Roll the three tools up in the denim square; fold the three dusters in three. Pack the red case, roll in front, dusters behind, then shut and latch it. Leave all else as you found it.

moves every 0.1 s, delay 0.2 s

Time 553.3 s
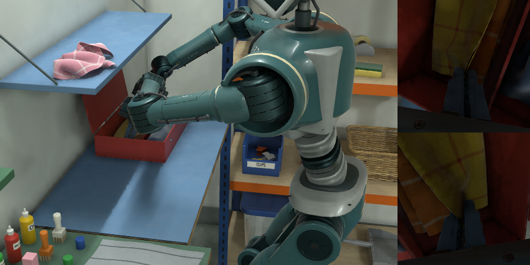C525 R448692700461589523411456516005e536608691 L445690643462591517590541483003e470631559

hold
hold
hold
L500500499
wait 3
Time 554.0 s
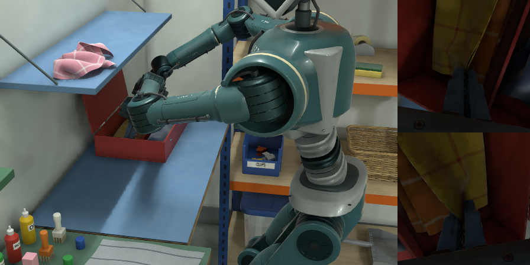C525 R449692700460589523412456516005e536608691 L445689643462591517590541484003e470631559

R501502500 L501503500500500497500
R503504499499500498500 L502506500499500495500
R504505499 L503508500499500494500
R503504499500500498500 L503507500499500495500
R502503500 L502504499499500497500
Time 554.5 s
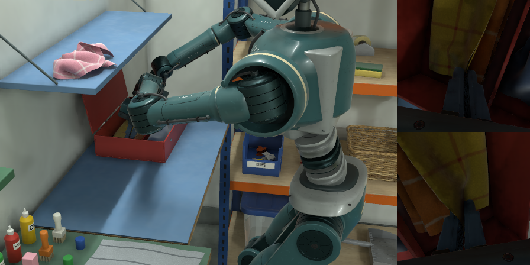C525 R449693700462589523411457517005e536608691 L446691643465592517591537483003e470631559

hold
hold
hold
hold
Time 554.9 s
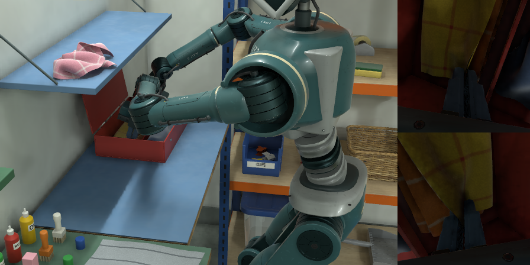C525 R450694700463590523410459517005e536609691 L447693643470594516593533483003e471632560

hold
R501500499
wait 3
R498500500 L499500501
R497500500 L497500501
R498500500
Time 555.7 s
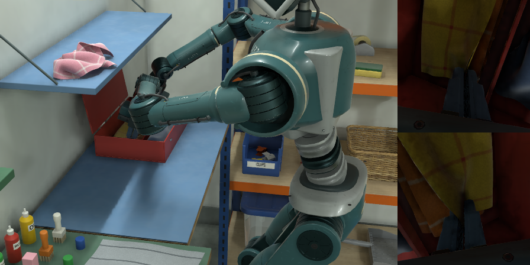C525 R450694699463590523410459517005e536608691 L446693643470594516593533483003e471632560

R499499500500500500513 L499499500500500500514
R501496500 L501496500
R503492499500500501513e504491503 L502494499500500500515
R506488497500500502500 L503491498
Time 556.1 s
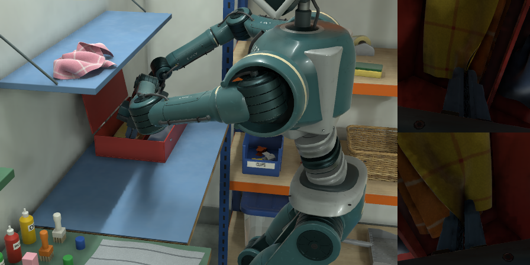C525 R449694699463590523410459517006e535609691 L446693643470594516593533483003e471632560

R508485496 L504488498501500501500
R509484496500500501500 L505486498
R508484497500500501500 L504486498500500501500
R507485497501500501500 L503487499500500502500
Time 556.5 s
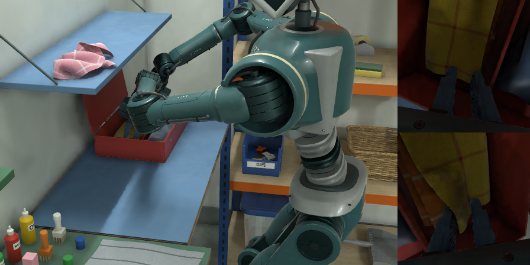C525 R452689698461589523411457517019e538604693 L447689642469594516593533483018e469630559

R506487497501500501500 L502488498500500504500
R506487496501500502500 L501487497501500504500
R506487496 L500486498501500504500
R505487497501501501500 L500486498501500505500
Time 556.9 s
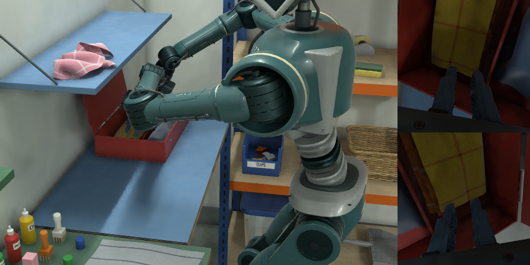C525 R455683697460588524412455516019e543600695 L448683642466592517591537483018e468628557

R504488498501501501500 L500488498500500504500
R502492498 L499492498500500502500
hold
hold
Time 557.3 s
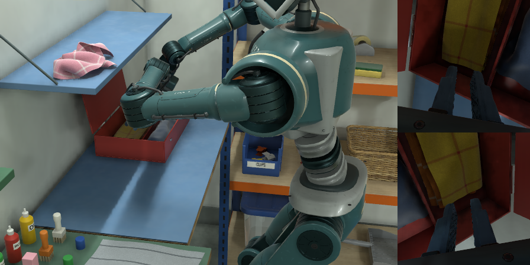C525 R457677695458587526413453516019e546597697 L448677641460590518589543484018e466625556

hold
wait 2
L501501501
hold
hold
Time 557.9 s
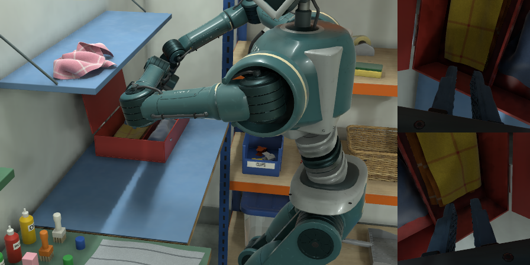C525 R457676695458587526413453516019e547597697 L448676640459590518589543483018e466625555

hold
B495501504
B484502517
B468504533
B456505546
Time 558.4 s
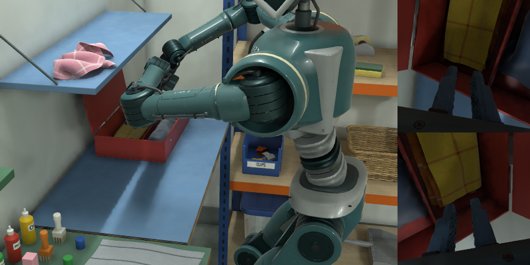C525 R457677695458587525413453516019e547597696 L449676640460590518589543484018e467625555

B449505552
B450505552
B458504544
B472503530
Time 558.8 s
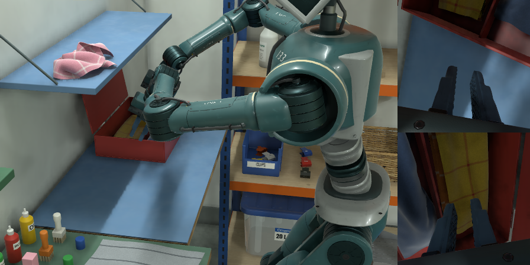C525 R458676671455587520412453505019e546597684 L456676615457590513590543495018e485625534

B488501514
R499502501
hold
L500500500
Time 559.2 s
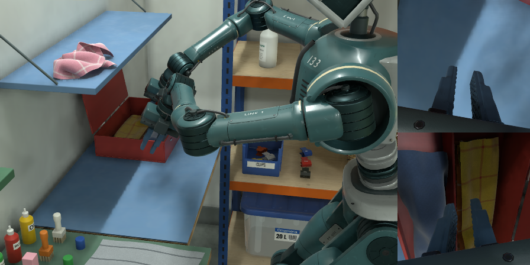C525 R461676653453587515412453496019e547597675 L464676598456589509590544504018e500625519

hold
hold
hold
R513492487498503500503 L503492488499504501500
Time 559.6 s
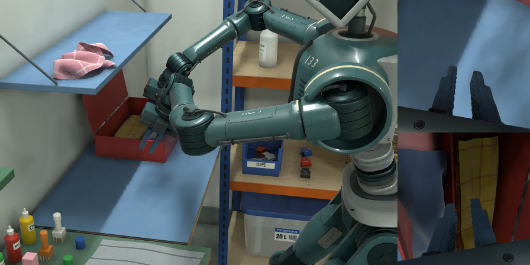C525 R460676654453587515412453496019e547597675 L464676598456590508590543504018e500625520

R525483474497507500500 L507484476499508501503
R528478471496508501500 L508480473499509502500
R525478474496508500500 L508479476499509502500
R523478478496508500500 L508477479499509501500
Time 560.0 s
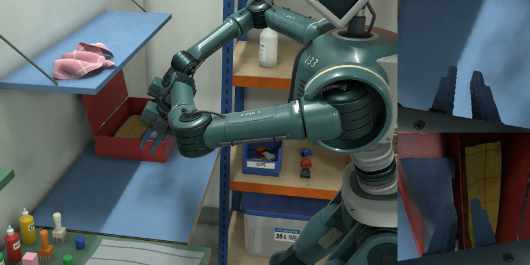C525 R466673648454587515412453502019e549595677 L465672593456589510590544498020e498623513

R520475479496507500500 L508475481498508501500
R517473482497504501500e507486501 L508473483498504502500
R514471484498500503503e509484501 L508471484499501503504
R513468485499499503500e510486502 L508468485499499503500
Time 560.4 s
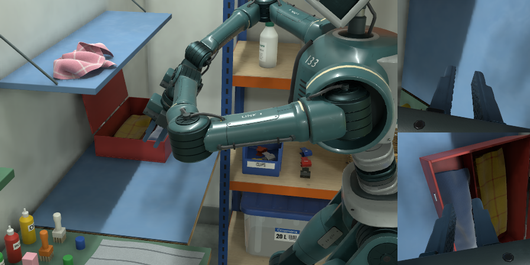C525 R476662638455588515413453515022e552591678 L469662583455588515587547485021e497618500

R512466485499499503500e510487502 L508465486498498504500
R511465487499499503500 L508464488498498504500
R509463489499499504504 L507463489499499503503
R506463492499499504500 L505463492499499503500
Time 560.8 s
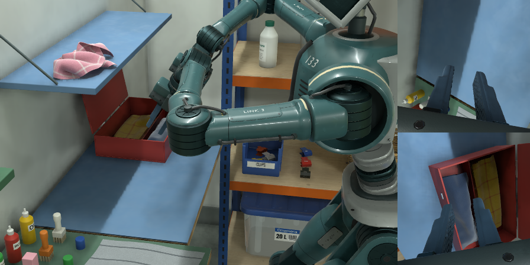C525 R482648631450586513416449515025e557584679 L473648577450586513584551485025e496611495

R503463495499499503500 L502462495498499504500
R500463498500499504500 L500462498499499505500
R497461501500500506500e510487499 L498462500501499506500e503469500
R495460501501500507500 L496461501501500507500e504468498
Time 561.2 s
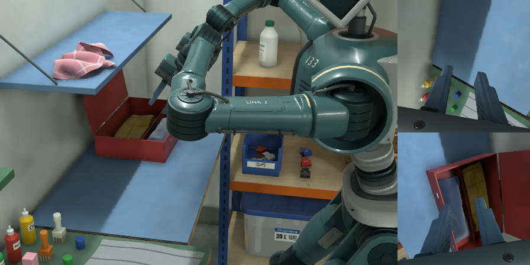C525 R485631627445583511418444515029e561579679 L475631573445583511582556485028e496602494

R494460501501500507503 L495459501501500507503e504475501
R493460501502500507500 L493459502501500506500e504480502
R492461501502500506500 L491460502502500506500e505480502
R490461502501500506500 L491461502502500507500
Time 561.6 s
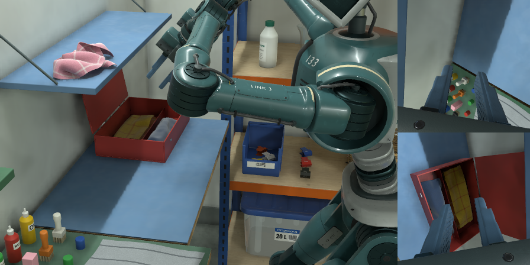C525 R483614627437577511424436514032e565574679 L473614573437577511576564486031e498590495

R488462502501500507500 L489462502501500507500
R482464503502500508500 L482464503501500508500
R477468504502500508500 L477468504502500508500
R483481503501500506500 L484481503501500506500
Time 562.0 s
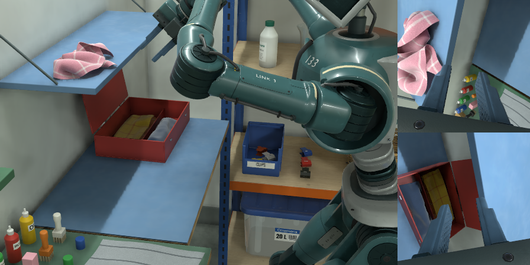C525 R479596628430570513431429513032e566569677 L469596574430570513569571487031e500581496

L494494501
hold
R500500500
hold
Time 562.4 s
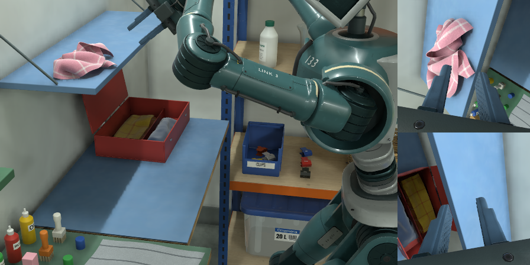C525 R472588629425564514437423512032e564568675 L463588575425564514563577488031e501578497

R500500500
hold
R500500501 L499500501
R499500501
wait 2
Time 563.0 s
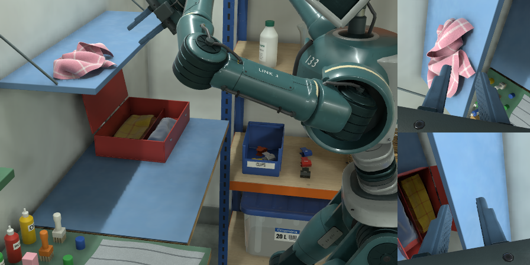C525 R473588629425564514437423512032e564568675 L462588575424564514563577488031e501578497

hold
R500500499 L499502499495505501500
R499501498 L498503498489509503503
R499501498 L498503498487511504500
